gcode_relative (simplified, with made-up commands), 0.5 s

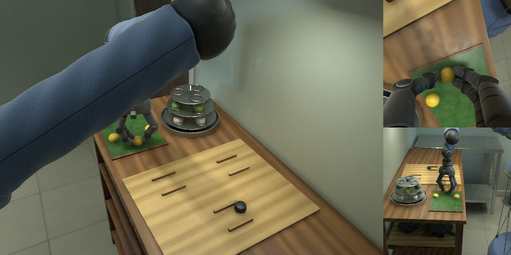R 705 -5 40, 1 0 -100, -71 71 -1, 26, tips 0 -26 176, 15 23 178, -15 23 178. Base. Camera 160 -738 710, 62 54 -57, 68 -74 3

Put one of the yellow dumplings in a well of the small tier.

G91 G1 X57.1 Y-15.5 Z74.3 A-0.1 B0.7 C8.9 S9.6
M100 (thumb) 0.0 2.6 -0.9
M100 (index) 0.0 -1.0 0.0
M100 (middle) 0.0 -1.2 0.0
